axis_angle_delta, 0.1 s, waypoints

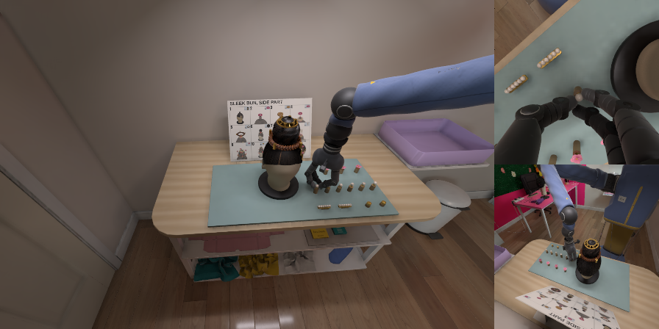R 742 -170 59, 0 0 -100, 42 91 0, 0, tips 0 -10 175, 15 17 178, -15 3 175. Base. Camera 139 12 658, 73 15 -66, 20 -98 0

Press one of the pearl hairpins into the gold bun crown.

position: 0.0 0.0 0.3; rotation: -0.32 0.95 -0.01 0.4; thumb: 0.0 1.2 -0.6; index: 0.0 -1.5 -0.6; middle: 0.0 -0.3 -0.1
base: 0.0 0.0 0.0
